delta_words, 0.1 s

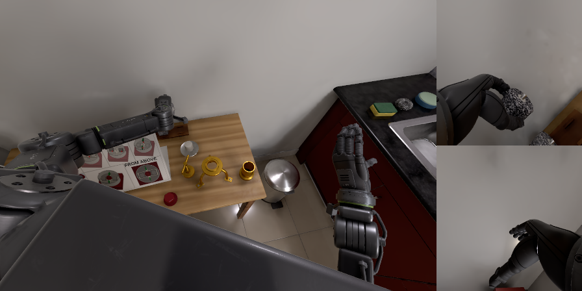R 338 361 216, 72 -6 69, -65 -40 65, 81, tips 13 -10 103, 18 89 104, 3 90 105, -11 90 102, -24 88 86. L -225 587 543, -24 89 39, 8 41 -91, 50, tips 13 -8 105, 20 -71 105, 6 -70 105, -8 -34 48, -18 -34 44. Base. Head 19 59. Camera 778, 0 86 51, 100 0 0

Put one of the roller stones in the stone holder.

R right 0 tipaway 0t500500500i500500500r500500500 L left 33 up 76 near 16 tipnear 5 cw 5 tipleft 1 close 15t502469493i499515499m500516497r500500499l500500500 E500499
